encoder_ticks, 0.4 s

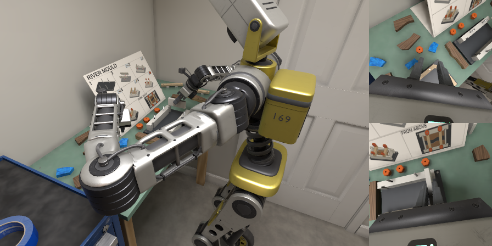R joints 41 53 -58 135 -151 85 64, 422 -180 92, 61 4 -79, 7 -100 0, 11. L joints 73 73 -77 121 -98 54 3, 448 213 147, 41 -42 -81, -71 -70 0, 35. Torso joints 454. Base. Camera -71 671 614, 39 -74 -55, -88 -48 2
2512,2656,1388,3579,331,3014,2780,11,2879,2873,1168,3426,932,2658,2087,35,454,0,0,2048

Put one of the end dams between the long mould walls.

2503,2647,1379,3575,313,3012,2785,0,2879,2874,1168,3426,932,2658,2087,35,454,0,0,2048
